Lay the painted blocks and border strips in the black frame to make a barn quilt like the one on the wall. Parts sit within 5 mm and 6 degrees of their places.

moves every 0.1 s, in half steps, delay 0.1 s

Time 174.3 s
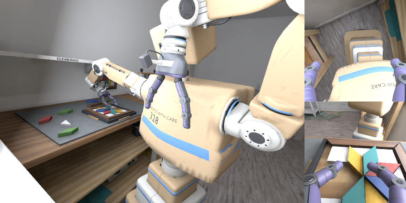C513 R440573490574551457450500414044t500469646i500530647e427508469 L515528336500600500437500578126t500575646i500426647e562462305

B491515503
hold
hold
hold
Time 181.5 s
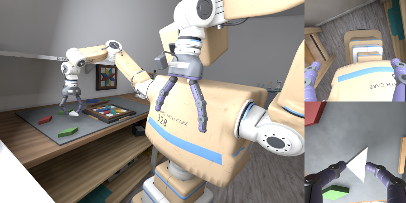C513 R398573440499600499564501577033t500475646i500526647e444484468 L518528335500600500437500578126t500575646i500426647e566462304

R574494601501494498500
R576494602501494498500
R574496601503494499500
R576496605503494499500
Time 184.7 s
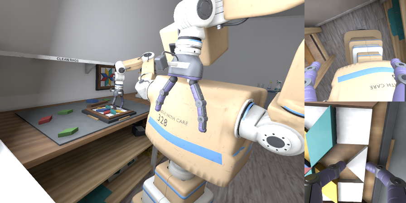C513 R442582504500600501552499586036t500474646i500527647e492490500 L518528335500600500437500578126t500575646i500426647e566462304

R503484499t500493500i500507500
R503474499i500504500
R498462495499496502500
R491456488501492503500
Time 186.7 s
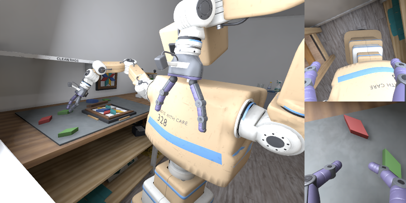C513 R380574447460582460430501571048t500467646i500532647e459502496 L518528335500600500437500578126t500575646i500426647e567462304

R438502447486464513500e437458432
R430506440483458513500e421490428
R435508445484460512500e421522437
R444510452485464510500e431548452
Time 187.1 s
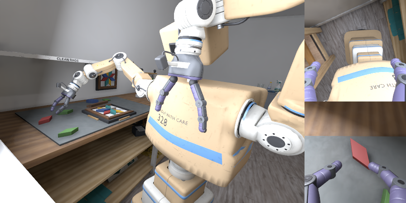C513 R367575435468575443413501550048t500467646i500532647e445498482 L518528335500600500437500578126t500575646i500426647e566462304

R463506468489476508500e453544469
hold
hold
R504494500499500502500
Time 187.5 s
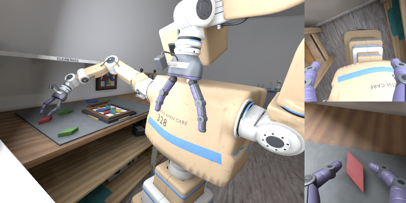C513 R362576431472571436408500540048t500467646i500532647e439503478 L518528335500600500437500578126t500575646i500426647e567462304

hold
R503504499
R504514500
R504522500
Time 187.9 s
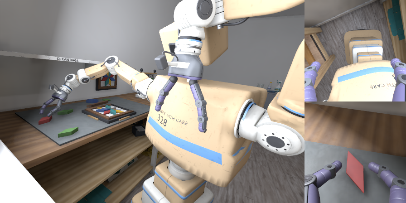C513 R362578430472571436408500540048t500467646i500532647e438504479 L518528335500600500437500578126t500575646i500426647e567462304

R503526499e486518492
R502522501e488512489
R503514502499500502500e490508490
R504506500
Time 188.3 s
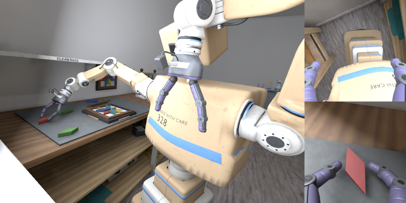C513 R362583431472571435408500540048t500467646i500532647e437506477 L518528335500600500437500578126t500575646i500426647e567462304

hold
hold
Rt500502500i500497500
Rt500505500i500495500
Ri500495500
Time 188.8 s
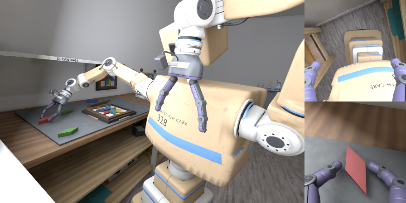C513 R362583430471571435408500540045t500469646i500530647e436507477 L518528335500600500437500578126t500575646i500426647e567462304

Rt500505500i500495500
Rt500505500i500495500
Rt500505500i500495500
Rt500501500i500499500
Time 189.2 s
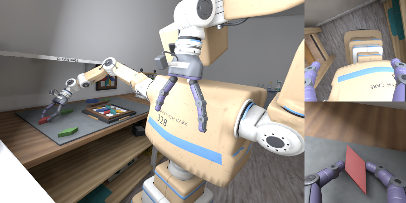C513 R362583431471571435408500540035t500474646i500526647e436507477 L518528335500600500437500578126t500575646i500426647e567462304

Rt500503499i500494498
Rt500505498i500491497
R503486499
R503472499t500506498i500491498e499486493
R507452504e504470489
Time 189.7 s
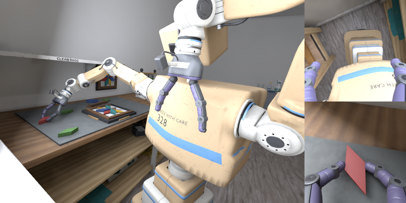C513 R362582430471571435408500540033t500474646i500525646e437505477 L518528335500600500437501578126t500575646i500426647e567462304

R511432509e511456485
R525444521500502500500e519456495
R542468535e526464510
R563488556500502500500
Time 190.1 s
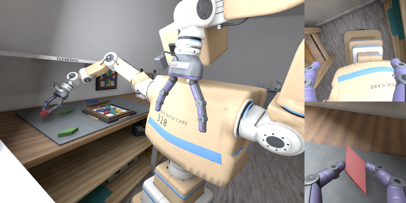C513 R365572434471571436409499541033t500475646i500525647e441496476 L518528335500600500437500578126t500575646i500426647e567462304

R577494571500502500500
R587494579500504500500
R591494583500504500500
R591494583501504498500
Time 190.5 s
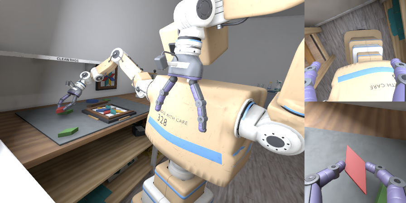C513 R380571448468570436410499544033t500475646i500525647e453488483 L518528335500600500437501578126t500575646i500426647e566462304

R591496583499502497500
R589498582499502497500
R590500585501502498500e530492512
R589498582501504498500e510496503
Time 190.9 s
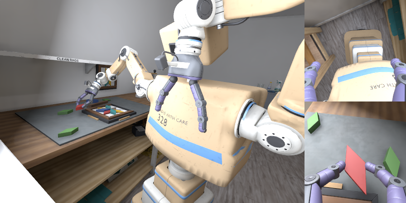C513 R398571466467570437411500546033t500475646i500525647e463484487 L518528335500600500437500578126t500575646i500426647e566462304

R591498583e515504511
R591498583500502500500e531512527
R589500582500502500500e539518536
R590502585500504500500e545522539
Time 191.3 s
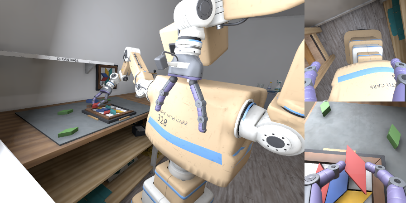C513 R416571483465570438413499549033t500475646i500525647e468485491 L518528335500600500437500578126t500575646i500426647e567462304

R590502585
R579502572501502498500
R563502556501502498500
R539500533
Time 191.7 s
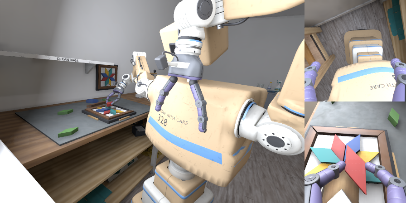C513 R432571499463570439414499552033t500475646i500525647e479490498 L518528335500600500437500578126t500575646i500426647e566462304

hold
R505498503
R502498501
hold
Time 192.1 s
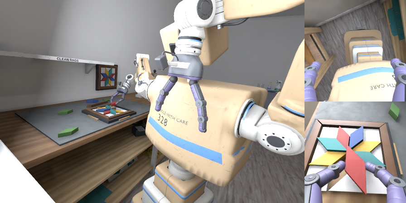C513 R436572502463571439414500552033t500475646i500525647e481491500 L518528335500600500437500578126t500575646i500426647e566462304

hold
R502502497500506500500
R504512493500514500500e475496491
R504516493500516500500e470500492
R502512497e479508497
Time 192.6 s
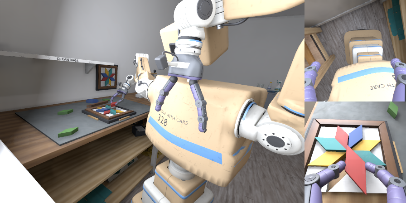C513 R436574501459571442418500558033t500475646i500525647e477491498 L518528335500600500437500578126t500575646i500426647e566462304

R500508500500496500500
R497506501500486500500
R497510501500486500500
R500520500
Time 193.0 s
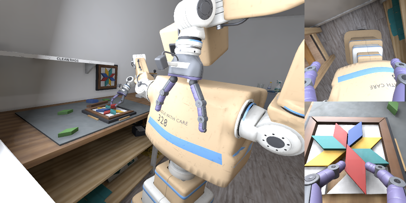C513 R435576501463571440415500553033t500475646i500525647e476494500 L518528335500600500437500578126t500575646i500426647e567462304

R503522499e484520507
R503514499e485516506
R502506501502502501500e491510504
hold
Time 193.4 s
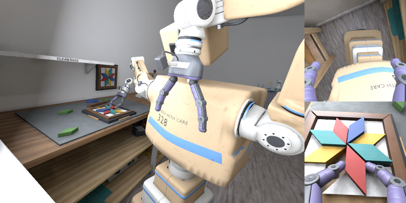C513 R435580501463571440415500552033t500475646i500525647e474497501 L518528335500600500437500578126t500575646i500426647e566462304

hold
hold
R503496499t500504499i500494498
R503494499t500501500i500499500
R503492499t500498500i500502500
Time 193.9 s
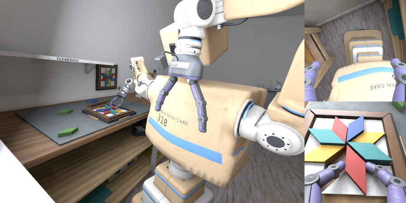C513 R435580501462571440415500553033t500475646i500525647e473497500 L518528335500600500437500578126t500575646i500426647e566462304

R503490499t500496500i500503500
R503484499t500493500i500507500
R502476501e517486498
R498472503500502500500e523484499
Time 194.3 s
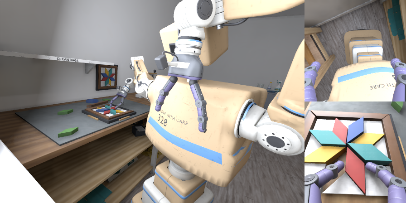C513 R435578502462571440415500553043t500469646i500530647e475495500 L518528335500600500437500578126t500575646i500426647e566462304

R491472508500506500500t500499500i500502500e522488501
R472482521500516500500
R450488536499528502500
R428492554499540502500
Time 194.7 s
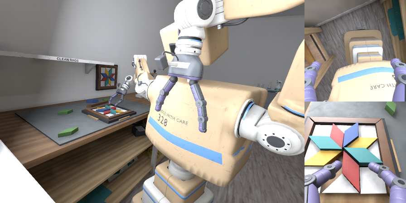C513 R431574505458571443419500559048t500467646i500532647e478494500 L518528335500600500437500578126t500575646i500426647e566462304

R413492566500550500500
R406494569500554500500
R403494570502554501500
R401496570501554503500
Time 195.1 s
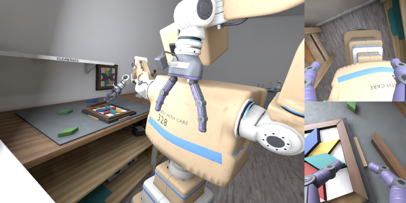C513 R412573518442571460444501583048t500467646i500533647e476498502 L518528335500600500437500578126t500575646i500426647e566462304

R401498570501554503500
R401500570502556501500
R404500568503554502500
R419500558503546502500
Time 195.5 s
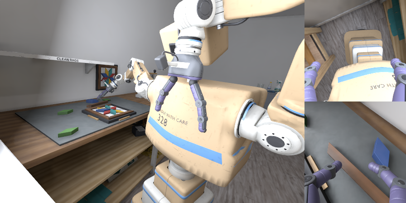C513 R391574533431571484478501598048t500467646i500533647e468502500 L518528335500600500437500578126t500575646i500426647e566462304

R440500545502534501500
R467498525502520501500
hold
hold
